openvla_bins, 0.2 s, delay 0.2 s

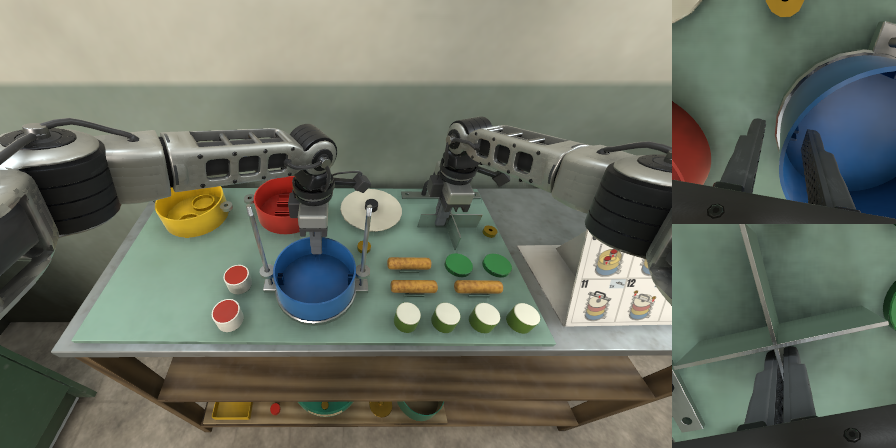R 239 -12 676, 0 69 72, 0 72 -69, 2. L -38 33 592, -1 70 72, -1 72 -70, 31. Base. Head 0 46. Camera 518, 0 -69 -72

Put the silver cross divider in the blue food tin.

126 121 118 128 125 126 1 128 121 120 128 128 128 74 128 128 128 128 128
